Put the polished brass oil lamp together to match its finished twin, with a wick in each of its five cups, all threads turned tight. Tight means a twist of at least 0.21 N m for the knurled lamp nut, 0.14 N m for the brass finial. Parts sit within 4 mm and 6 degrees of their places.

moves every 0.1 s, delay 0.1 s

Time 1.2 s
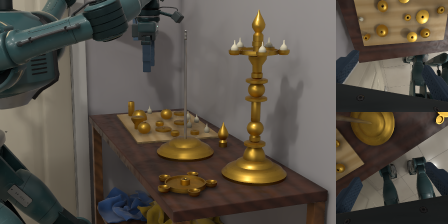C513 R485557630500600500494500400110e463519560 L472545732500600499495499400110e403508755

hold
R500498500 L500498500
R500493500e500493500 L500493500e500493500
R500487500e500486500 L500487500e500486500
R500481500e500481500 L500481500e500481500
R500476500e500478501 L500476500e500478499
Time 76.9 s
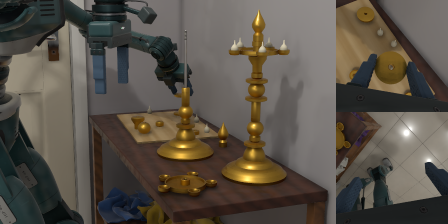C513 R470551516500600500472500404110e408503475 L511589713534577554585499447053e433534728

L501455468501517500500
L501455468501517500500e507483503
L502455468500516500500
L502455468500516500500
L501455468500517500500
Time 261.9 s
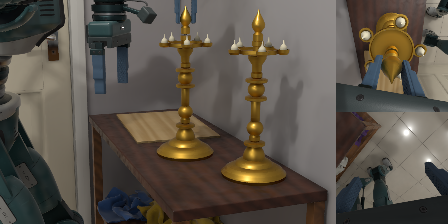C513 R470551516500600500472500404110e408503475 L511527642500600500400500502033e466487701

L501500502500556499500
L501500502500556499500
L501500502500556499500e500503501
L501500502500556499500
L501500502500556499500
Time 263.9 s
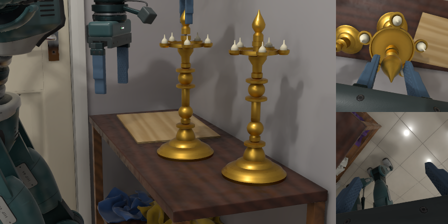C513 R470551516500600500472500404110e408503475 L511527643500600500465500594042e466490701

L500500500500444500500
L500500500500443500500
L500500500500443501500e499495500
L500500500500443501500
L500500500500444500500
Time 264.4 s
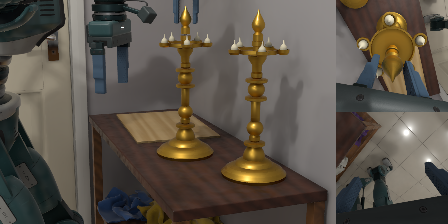C513 R471550516500600500472500404110e408503475 L511527643500600500402500518042e466488701

L500500500500444500500e498495501
L500500500500443500500
L500500500500443500500
L500500500500444500500e498495501
L500500500500444501500
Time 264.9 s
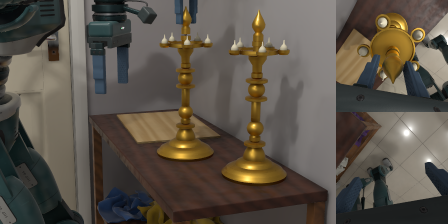C513 R470551516500600500472500404110e408503475 L511527643500600500434500424042e465485701

L500500500499444501500
L500500500500444500500e498493500
L500500500500444500500
L499500500500443500500
L499500500500443500500e497493501
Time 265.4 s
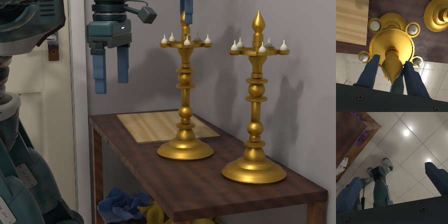C513 R470550516500600500472500404110e408503475 L511527642500600500531500405042e464482701

L500500500500444500500
L500500500500444500500
L500500500499443501500e498494500
L500500500500443500500
L500500500500444500500
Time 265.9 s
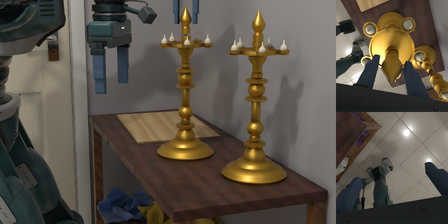C513 R470550516500600500472500404110e408503475 L511527643500600500598500478042e463479701

L500500500500448500500e498492498
L500500500500466500500
hold
hold
hold
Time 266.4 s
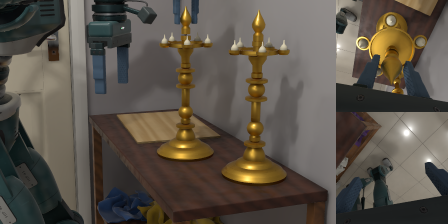C513 R470551516500600500472500404110e408503475 L511527643500600500593500538042e462476700

L500500500500500500486
hold
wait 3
L501500500500500500492
L501500500500513500500
L501500500500535500500
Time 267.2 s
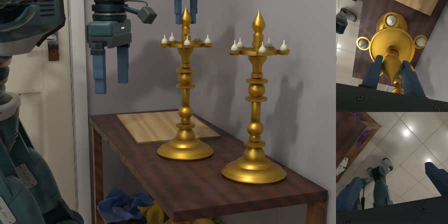C513 R470551516500600500472500404110e408503475 L511527643500600500592500538033e463476700

L501500500500550500500
L501500500500555500500e501505501
L500500500500557500500
L500500500500557500500
L500500500499557500500
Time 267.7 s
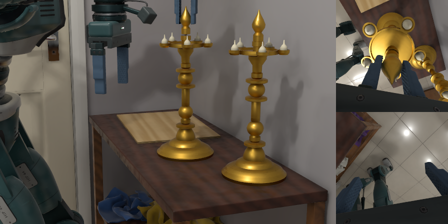C513 R470551516500600500472500404110e408503475 L511527643500600500590500457033e464479701

L500500500499556500500e501505501
L500500501500556499500
L500500501500557499500
L500500501500557500500e501505501
L500500501500556500500
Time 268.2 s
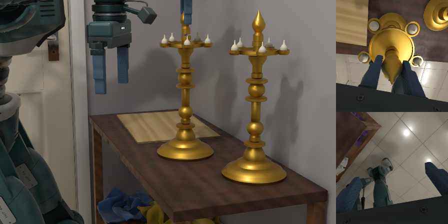C513 R470551516500600500472500404110e408503475 L511527642500600500508500400033e465483701

L500500501500556500500
L500499501500556500500
L500499501500556500500e500503501
L500499502500557500500
L500499502500557500500
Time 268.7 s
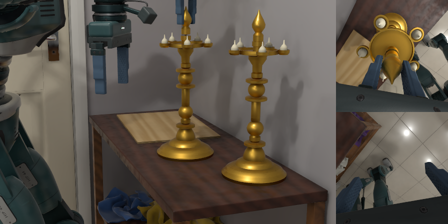C513 R470551516500600500472500404110e408503475 L511527642500600500419500442033e465486701

L500499502500557500500e501503500
L501499502500556500500
L501499502500556499500
L501499502500556499500e500503501
L501499502500556499500
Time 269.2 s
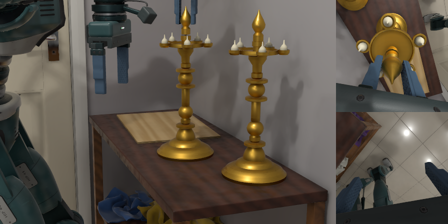C513 R470551516500600500472500404110e408503475 L511527642499600500409499541033e466488701

L501499502500556499500
L502499502500556499500e500503501
L502499502500556499500
L502499502500557499500e499501502
L502499501500557499500
